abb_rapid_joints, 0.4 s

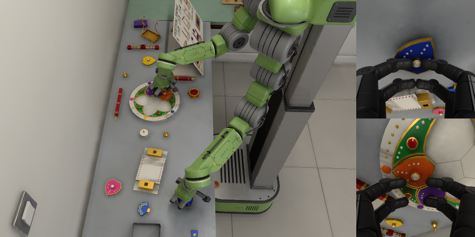R joints -24 -8 23 74 132 106 127, 446 -101 35, 13 -20 -97, 72 69 -5, 28, tips 18 -21 131, 18 23 131, -18 20 130, -18 -20 130. L joints 52 -13 23 80 47 -106 -139, 338 428 27, 21 -12 -97, 50 87 0, 11, tips 18 15 131, 18 -12 130, -18 -7 129, -18 8 129. Torso joints 828. Base. Camera 331 933 1269, 2 -58 -82, -100 -4 0
T_ROB_R: MoveAbsJ [-23.9,-7.8,23.3,74.4,132.4,106.3,126.7], vmax, fine, tool0;
T_ROB_R: g_MoveTo 28.3;
T_ROB_R: Set_thumb [18.4,-20.9,130.6];
T_ROB_R: Set_index [18.4,23.4,130.8];
T_ROB_R: Set_middle [-18.4,19.9,130.4];
T_ROB_R: Set_ring [-18.4,-19.9,130.3];
T_ROB_L: MoveAbsJ [51.9,-13.4,22.8,79.9,47.3,-105.5,-138.8], vmax, fine, tool0;
T_ROB_L: g_MoveTo 10.7;
T_ROB_L: Set_thumb [18.4,14.7,130.7];
T_ROB_L: Set_index [18.4,-12.1,130.4];
T_ROB_L: Set_middle [-18.4,-6.7,128.7];
T_ROB_L: Set_ring [-18.4,7.8,128.6];
Set_torso [828.4];
Set_base [0.0,0.0,0.0];

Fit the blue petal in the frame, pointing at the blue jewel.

T_ROB_R: MoveAbsJ [-20.5,-12.1,27.8,78.9,138.0,102.7,94.9], vmax, fine, tool0;
T_ROB_R: g_MoveTo 25.3;
T_ROB_R: Set_thumb [18.4,-21.1,130.1];
T_ROB_R: Set_index [18.4,21.3,131.3];
T_ROB_R: Set_middle [-18.4,20.1,130.3];
T_ROB_R: Set_ring [-18.4,-20.1,130.3];
T_ROB_L: MoveAbsJ [40.2,-24.1,29.0,90.1,48.0,-108.8,-121.3], vmax, fine, tool0;
T_ROB_L: g_MoveTo 0.0;
T_ROB_L: Set_thumb [18.4,10.7,128.7];
T_ROB_L: Set_index [18.4,-6.0,127.4];
T_ROB_L: Set_middle [-18.4,-4.7,127.7];
T_ROB_L: Set_ring [-18.4,5.8,127.6];
Set_base [0.0,0.2,0.0];
